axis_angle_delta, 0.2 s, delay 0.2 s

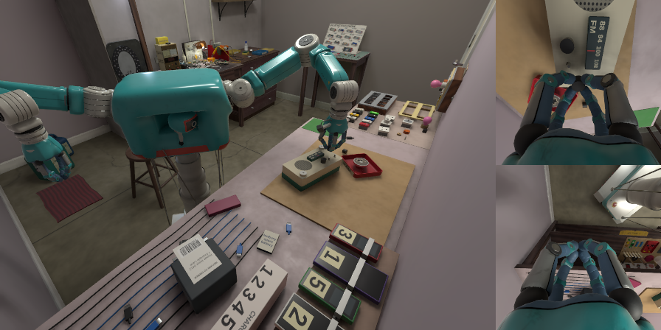R 369 -318 177, 0 1 -100, 3 100 1, 5, tips 0 -9 124, 9 0 124, 0 9 123, -9 0 123. L 306 576 114, 0 -1 -100, -34 -94 1, 14, tips 0 15 122, 15 0 122, 0 -13 122, -13 0 122. Base. Camera 984 138 598, -79 13 -60, 18 98 -2

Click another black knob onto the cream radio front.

right position: 0.0 0.0 0.0; gripper: 0.4; thumb: 0.0 0.0 0.0; index: 0.0 0.0 0.0; middle: 0.0 0.0 -0.1; ring: 0.0 0.0 0.0
left position: 2.2 -0.9 0.0; rotation: 0.11 -0.59 -0.80 1.0; gripper: 0.0; thumb: 0.0 -1.2 -0.7; index: -1.8 0.1 -1.0; middle: 0.1 1.8 -1.0; ring: 1.5 0.1 -0.8
base: 0.0 0.0 0.0
